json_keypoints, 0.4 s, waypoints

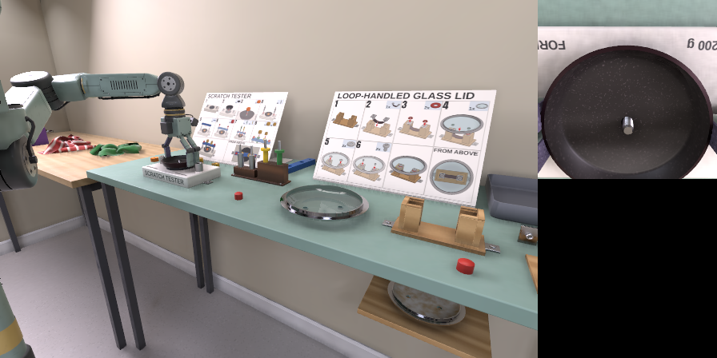R 662 -83 50, 0 0 -100, 25 97 0, 115. Base. Camera -68 -664 274, 89 33 -31, 34 -94 -2
{"arm": {"points": [661.5, -82.5, 169.7, 644.7, -148.3, 49.8, 678.5, -17.1, 49.6]}, "base": [0.0, 0.0, 0.000]}

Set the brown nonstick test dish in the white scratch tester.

{"arm": {"points": [661.6, -82.4, 168.6, 644.2, -150.4, 48.7, 679.1, -14.8, 48.4]}, "base": [-0.2, 0.1, 0.000]}
